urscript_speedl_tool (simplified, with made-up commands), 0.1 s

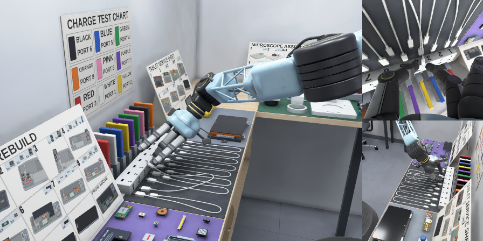R -67 514 1012, -62 76 -19, -24 -41 -88, 15, tips 0 -21 176, 30 122 160, 0 17 177, -30 119 162. Base. Camera 574, 0 36 93, 100 -1 0

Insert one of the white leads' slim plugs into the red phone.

speedl(in_tool([0.011, -0.017, 0.004, -0.38, -0.07, 0.02]), a=5)
rq_move(227)
set_thumb([0.000, 0.000, 0.000])
set_index([0.000, 0.000, 0.000])
set_middle([0.000, 0.000, 0.000])
set_ring([0.000, -0.025, 0.014])
set_base([0.000, 0.000, 0.00])
